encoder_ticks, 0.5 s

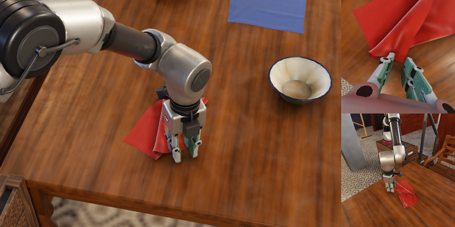R joints -58 55 80 1 45 -66, 672 451 782, -1 1 -100, 83 55 0, 28. Camera 797 -333 1789, -13 65 -75, 98 20 1
1389,2668,2955,2057,2565,1296,28

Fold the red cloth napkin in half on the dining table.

1389,2675,2953,2053,2560,1299,0
